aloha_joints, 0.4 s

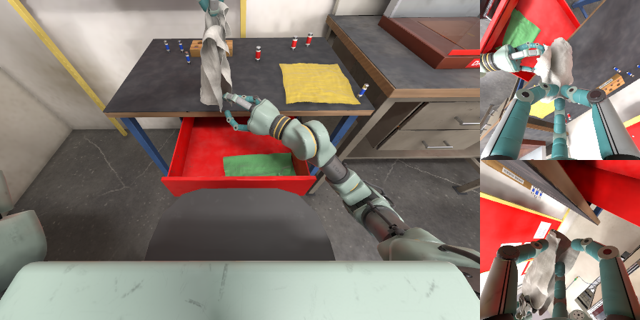R joints 36 26 -39 131 -166 56 96, 512 17 878, 64 77 -5, -77 64 0, 42, tips 0 -29 147, 25 15 147, -25 15 147. L joints 132 14 -94 74 -108 122 93, 523 44 1092, 26 0 -96, 25 97 7, 4, tips 0 10 145, 9 -4 144, -8 -5 144. Torso joints 160. Base. Head 0 55. Camera 105 -9 1185, 56 1 -83, 0 -100 -1
[2.306, 0.248, -1.647, 1.285, -1.888, 2.138, 1.626, 0.02, 0.000, 0.010, 0.145, 0.009, -0.004, 0.144, -0.008, -0.005, 0.144, 0.622, 0.448, -0.688, 2.294, -2.897, 0.972, 1.679, 0.30, 0.000, -0.029, 0.147, 0.025, 0.015, 0.147, -0.025, 0.015, 0.147, 0.160, 0.000, 0.000, 0.000, -0.002, 0.961]

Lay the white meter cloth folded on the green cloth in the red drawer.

[2.306, 0.248, -1.646, 1.285, -1.888, 2.138, 1.627, 0.00, 0.000, 0.000, 0.139, -0.004, 0.003, 0.135, 0.006, 0.003, 0.135, 0.637, 0.433, -0.691, 2.255, -2.880, 0.955, 1.667, 0.29, 0.000, -0.029, 0.147, 0.025, 0.015, 0.147, -0.025, 0.014, 0.147, 0.160, 0.000, 0.000, 0.000, -0.001, 0.961]
